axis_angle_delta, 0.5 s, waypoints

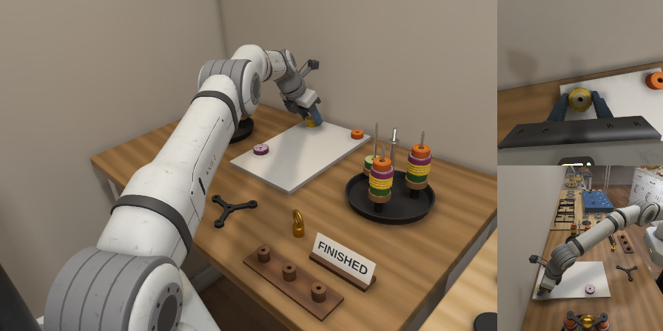R 738 508 894, 49 5 -87, 9 -100 0, 46. Base. Camera 72 -319 1393, 39 76 -52, 85 -52 -11

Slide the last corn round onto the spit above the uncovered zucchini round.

position: 0.0 0.0 -0.3; rotation: 0.06 -0.86 0.51 0.1; gripper: 3.8
base: 0.0 0.0 0.0
